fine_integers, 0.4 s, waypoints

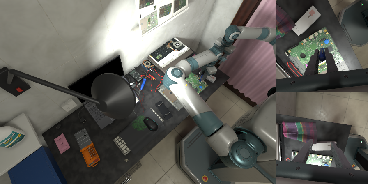R 497 -348 148, 0 0 -100, -100 1 0, 61. L 473 -162 119, -1 0 -100, -91 41 1, 19. Base. Camera 252 577 1131, 39 -27 -88, -65 -76 -5
49674,-34827,14754,-22096,22296,58,6053,47293,-16171,11871,17062,-26280,-81,1942,0,0,0

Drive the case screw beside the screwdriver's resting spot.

49716,-34859,14759,-22097,22298,58,6053,47104,-16118,11578,2034,-31310,-33,0,2,-3,-1
